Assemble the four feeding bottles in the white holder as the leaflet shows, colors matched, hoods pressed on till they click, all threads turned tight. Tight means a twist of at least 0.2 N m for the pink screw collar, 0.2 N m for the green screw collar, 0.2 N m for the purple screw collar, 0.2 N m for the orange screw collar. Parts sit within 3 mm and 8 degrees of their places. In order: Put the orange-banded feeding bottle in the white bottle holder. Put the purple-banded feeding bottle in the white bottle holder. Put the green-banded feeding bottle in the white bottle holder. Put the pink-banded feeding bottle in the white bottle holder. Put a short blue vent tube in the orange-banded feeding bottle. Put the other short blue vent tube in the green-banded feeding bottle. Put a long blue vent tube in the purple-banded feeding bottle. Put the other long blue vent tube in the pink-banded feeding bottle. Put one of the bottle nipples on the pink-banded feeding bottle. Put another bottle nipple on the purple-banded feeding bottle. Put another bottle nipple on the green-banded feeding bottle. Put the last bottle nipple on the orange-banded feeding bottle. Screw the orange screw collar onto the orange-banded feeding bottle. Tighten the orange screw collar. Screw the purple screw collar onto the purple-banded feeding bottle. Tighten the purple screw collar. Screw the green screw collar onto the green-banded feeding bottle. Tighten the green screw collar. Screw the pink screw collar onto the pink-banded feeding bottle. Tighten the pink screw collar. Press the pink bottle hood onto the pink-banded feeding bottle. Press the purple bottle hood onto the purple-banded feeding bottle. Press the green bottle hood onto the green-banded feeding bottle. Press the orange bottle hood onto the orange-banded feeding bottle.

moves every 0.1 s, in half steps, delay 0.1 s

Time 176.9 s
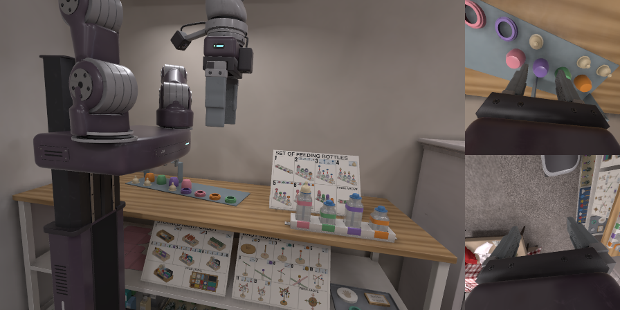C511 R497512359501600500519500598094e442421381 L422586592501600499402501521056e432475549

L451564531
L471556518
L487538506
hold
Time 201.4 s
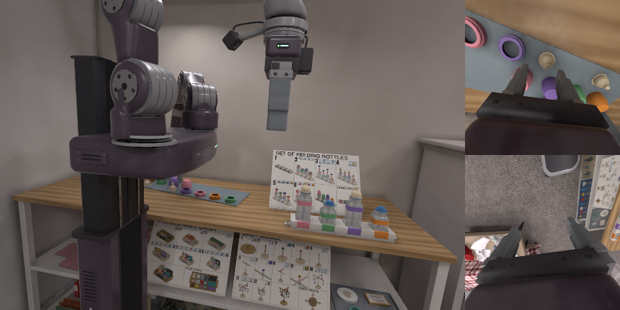C511 R520512353501600500519500598094e465421376 L429602583500600500402500522056e445489543

L486532497500498500500
L485542498
L490540499
L496536498
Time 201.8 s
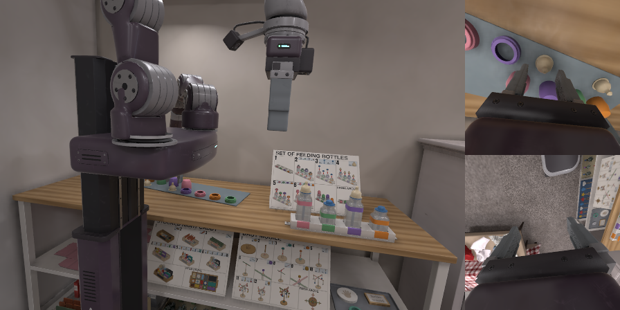C511 R521512353501600500519500598094e465421376 L427608583500600500402500521056e444496543

L499530498
L501520497
L501514497
hold
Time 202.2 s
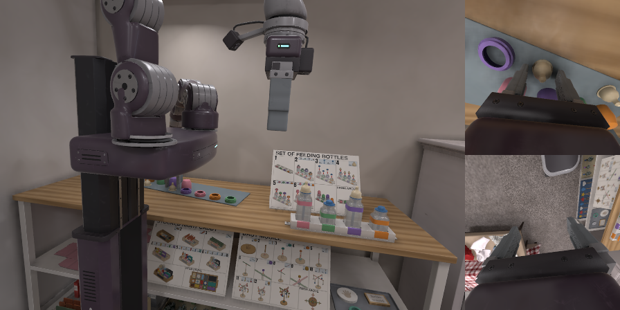C511 R521512353501600500519500598094e465421376 L427615583500600499402500521056e443503543

hold
L502498499
hold
L502498499500500500475
hold
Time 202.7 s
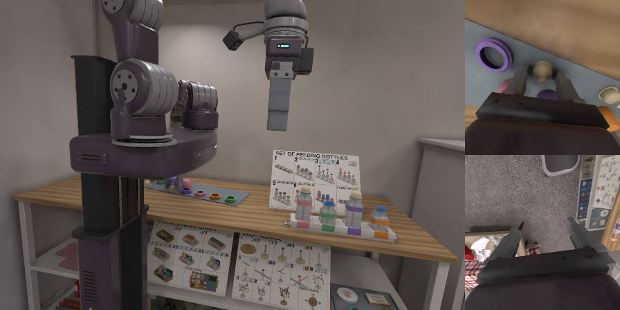C511 R521512353501600500519500598094e465421376 L427616583500600500402500521056e443504543

hold
L501498497
L502492496
L508468495500500500496
